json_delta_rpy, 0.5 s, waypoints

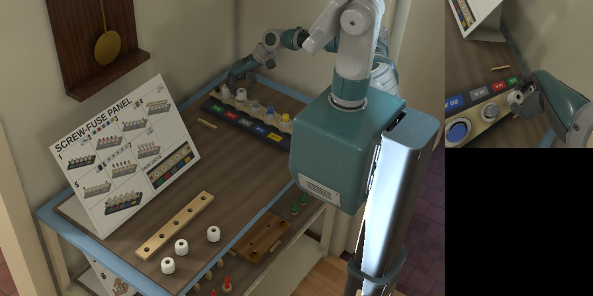R 593 -376 105, 0 0 -100, 81 59 0, 28, tips 15 26 124, 23 69 125, 6 69 125, -10 40 61, -20 39 55. Base. Camera -354 931 1309, 46 -58 -67, -79 -62 0

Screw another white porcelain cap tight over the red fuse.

{"arm": {"rotation": {"roll": -0.1, "pitch": 0.1, "yaw": -34.8}, "grip": 0.13, "thumb": {"thumb_x": 2.4, "thumb_y": 18.0, "thumb_z": -5.0}, "index": {"index_x": -1.0, "index_y": -9.0, "index_z": -2.0}, "middle": {"middle_x": -0.2, "middle_y": -8.0, "middle_z": -2.5}, "ring": {"ring_x": 0.0, "ring_y": 1.0, "ring_z": -3.7}, "little": {"little_x": 0.0, "little_y": 0.0, "little_z": -2.0}}, "base": {"forward": -0.1, "left": -0.5, "turn_left": 0.0}}
